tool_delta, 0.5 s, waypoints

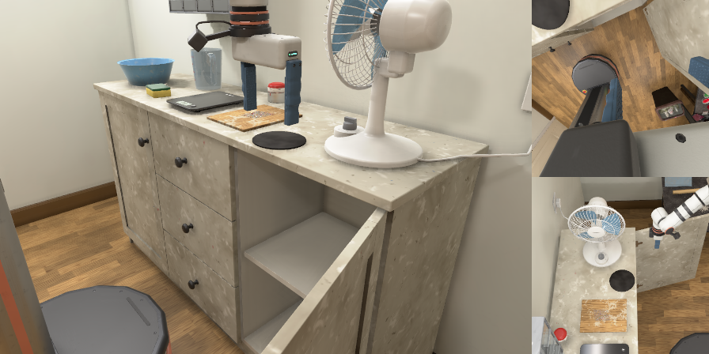R -24 157 658, 1 100 4, 63 2 -77, 96. Camera 1096, 0 41 91, 100 0 0

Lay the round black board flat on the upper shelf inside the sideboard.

R532463529524538545500
